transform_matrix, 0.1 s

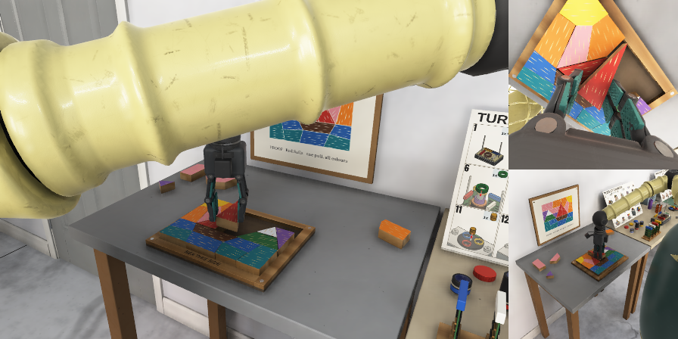R 602 -194 70, 0 0 -100, 43 -90 0, 47. Base. Camera 0 -597 455, 81 45 -38, 48 -87 -1
matrix: 0.903 0.430 -0.001 0.602 0.430 -0.903 0.002 -0.194 0.000 -0.003 -1.000 0.070; gripper: 0.047
base: 0.000 0.000 0.000

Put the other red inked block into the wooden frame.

matrix: 0.903 0.430 -0.001 0.601 0.430 -0.903 0.002 -0.195 0.000 -0.002 -1.000 0.068; gripper: 0.042
